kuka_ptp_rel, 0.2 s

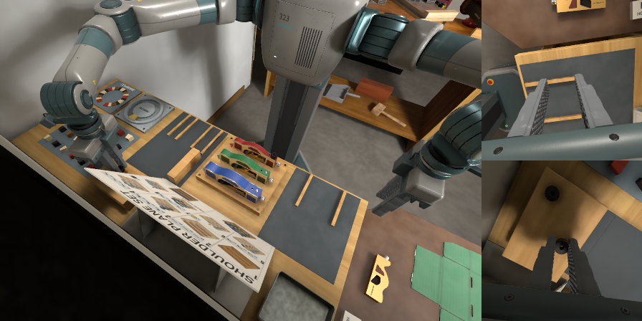R joints 90 35 -92 71 -90 88 -75, 738 -282 84, 1 0 -100, -93 -37 0, 19. L joints 111 70 -104 118 -81 92 -44, 492 407 169, 0 0 -100, 100 -2 0, 40. Torso joints 724. Base. Camera 870 211 649, -51 -28 -81, -51 86 3

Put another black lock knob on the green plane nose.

R: PTP_REL {A1 1.20, A2 2.41, A3 -0.71, A4 10.28, A5 0.52, A6 0.16, A7 5.38}
R: GRIP(0.0)
L: PTP_REL {A1 0.13, A2 -0.05, A3 -0.17, A4 -0.11, A5 0.05, A6 -0.04, A7 -0.08}
